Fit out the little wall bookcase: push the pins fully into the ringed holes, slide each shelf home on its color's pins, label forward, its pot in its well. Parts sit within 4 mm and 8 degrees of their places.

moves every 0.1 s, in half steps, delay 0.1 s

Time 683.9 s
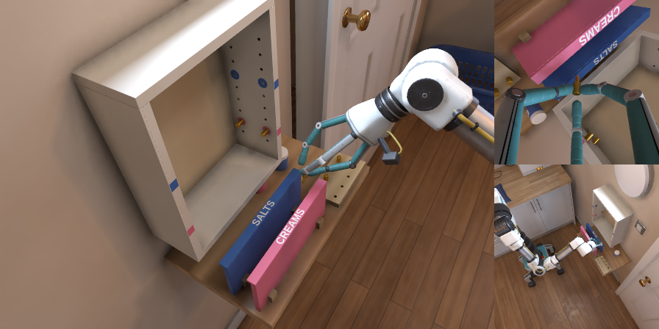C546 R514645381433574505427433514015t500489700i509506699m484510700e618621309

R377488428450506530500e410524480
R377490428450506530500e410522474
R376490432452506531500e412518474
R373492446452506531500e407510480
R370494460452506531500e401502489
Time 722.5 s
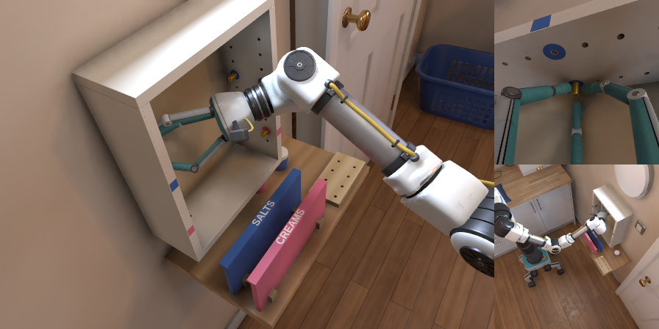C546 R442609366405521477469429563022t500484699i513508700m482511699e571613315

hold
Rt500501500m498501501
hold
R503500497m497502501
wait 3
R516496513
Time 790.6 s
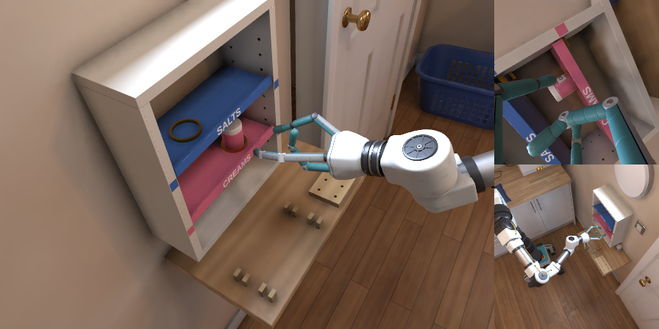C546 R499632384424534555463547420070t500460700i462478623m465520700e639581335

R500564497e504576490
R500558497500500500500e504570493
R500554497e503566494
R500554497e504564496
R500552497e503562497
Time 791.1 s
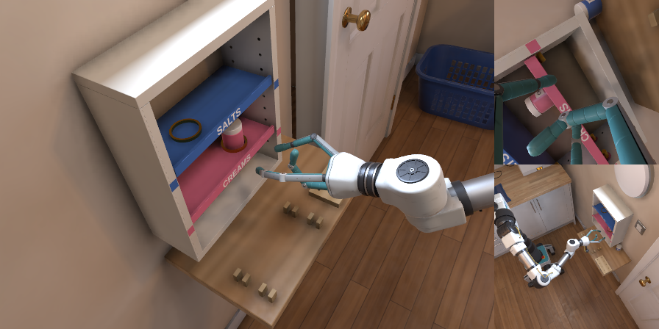C546 R499645384424535555463547420070t500460700i462478623m465520700e640596333

R500550497e504560499
R499552496e503562497
R500550497e503560497
R500548497e503560497
R500542497e504558499
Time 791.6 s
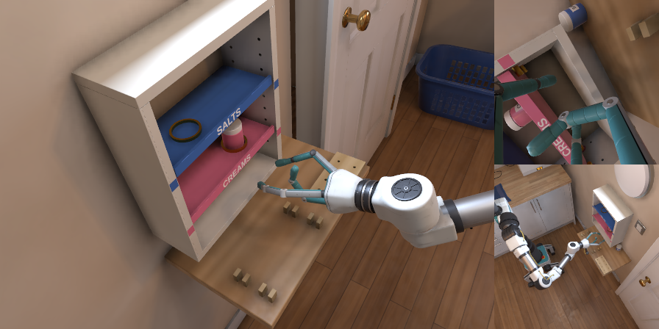C546 R499656384424535555463547420070t500460700i462478623m465520700e640609333

R500532497e504552501
R499518499e506540500
Re504524499
hold
hold
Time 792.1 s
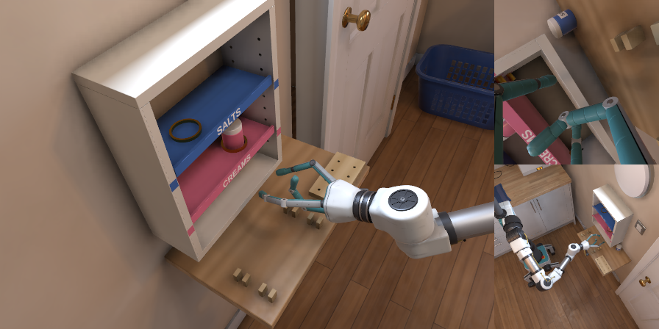C546 R499663384424535555463547420070t500460700i462478623m465520700e641618333

hold
hold
hold
R520504514500492500500
R540512531501482501500
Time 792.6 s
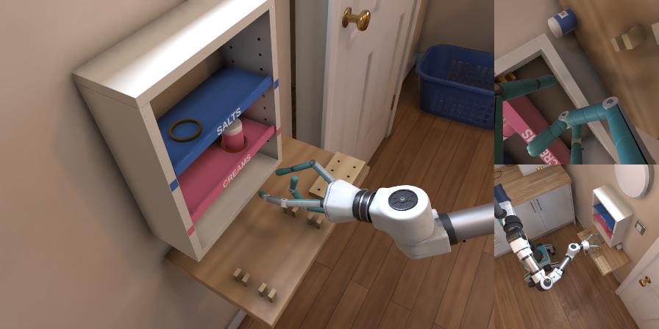C546 R499663384424534555463547420070t500460700i462478623m465520700e641619333

R557518554501472501500
R561526566500468500500
R564534586500464497500
R562540608500462497500
R554540622500460497500
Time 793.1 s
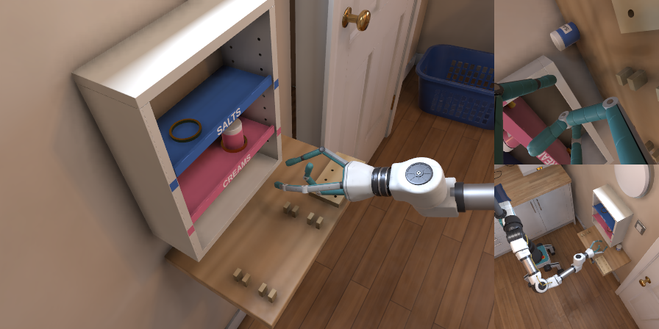C546 R508667396414534539480547414070t500460700i462478623m465520700e647621327

R532536629500460500500
R507530623499464501500
R487528609499468501500
R474524585500476500500
R467524555501482499500
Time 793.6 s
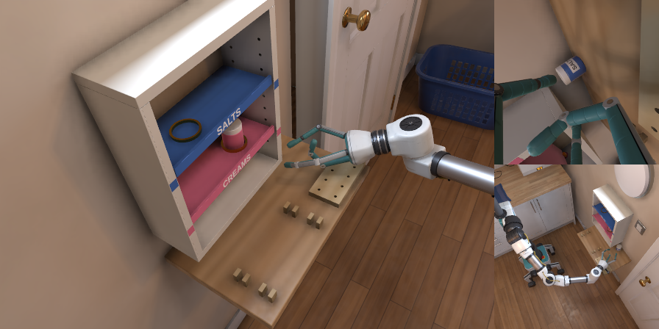C546 R512675420407534516502547412070t500460700i462478623m465520700e627635329

R470518530501490499500
hold
hold
R500498497
hold
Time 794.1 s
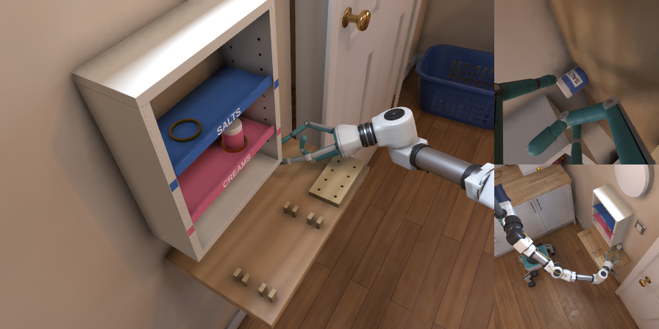C546 R507679425406534510508547412070t500460700i462478623m465520700e608634336

hold
R482502499500500497500
R463506500500500494500
R448510499499500493500
R445514499499500493500
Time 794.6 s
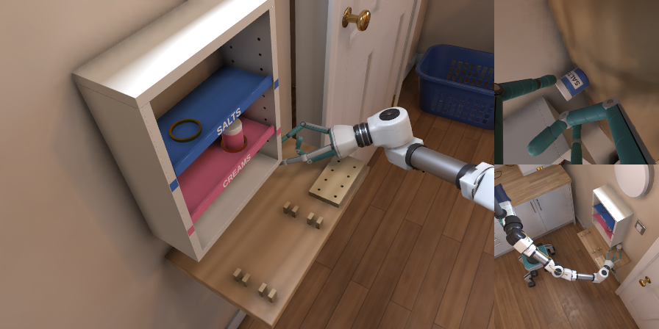C546 R503680426407535510509547412070t500460700i462478623m465520700e606634336

R451514499
R452514500
R456514501
R460510500
R473506499
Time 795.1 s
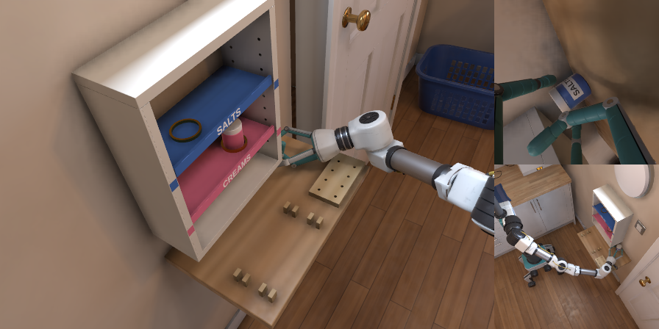C546 R494684427408538509510546412070t500460700i462478623m465520700e594633338

hold
hold
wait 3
R501494493
R503494492
hold
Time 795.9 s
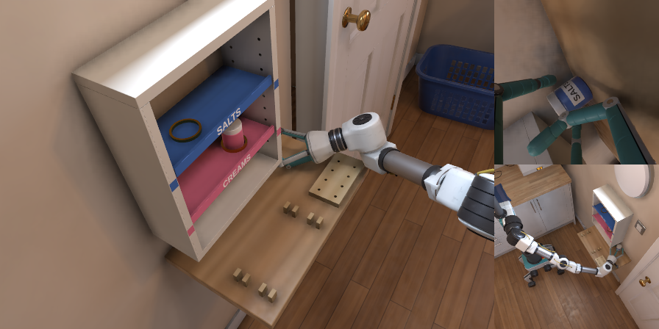C546 R491685427408538509510546412070t500460700i462478623m465520700e588632338

hold
R501494493
hold
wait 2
Rt500506500m506497500
hold
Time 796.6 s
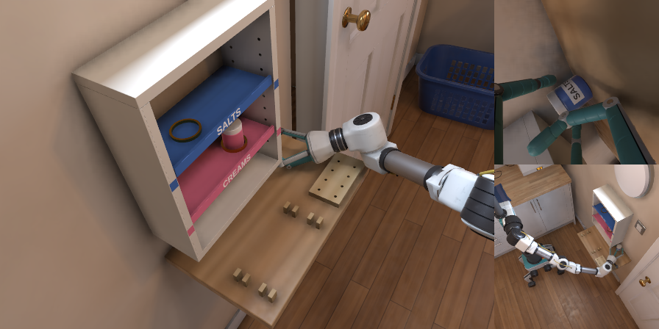C546 R491685427408538509510546412070t500460700i462478623m465520700e589632338

Rt500506500m506497500
Rt500506500m506497500
Rt500506500m506497500
Rt500506500m506496500
Rt500506500m506495499
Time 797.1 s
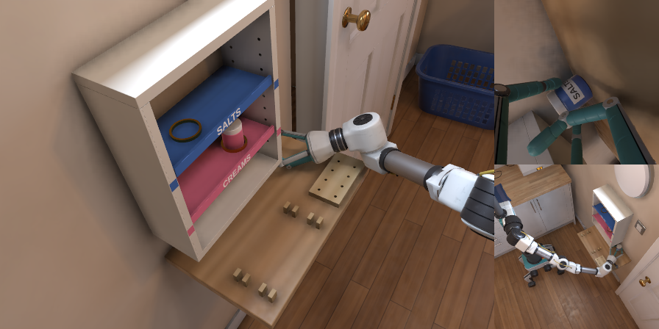C546 R491684427408538509510546412057t500470700i462478623m473516700e589632338

Rt500507499m507494498
Rt500508499
Rt500509498m507493498
Rt500509498m506492498
Rt500509498
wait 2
R513490493500500503500
R528482492501500507500
